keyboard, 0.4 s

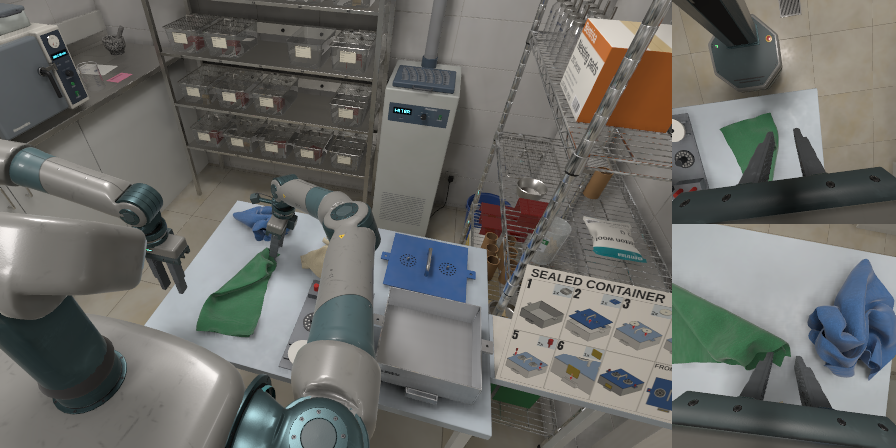R -177 887 849, -20 98 6, 25 0 97, 39. L -390 755 591, 0 100 0, -97 0 26, 35. Base. Camera 912, 1 68 74, 100 -2 0

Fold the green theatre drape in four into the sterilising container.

R> a1 r24 w2 L> d28 f19 s6 q2 x5
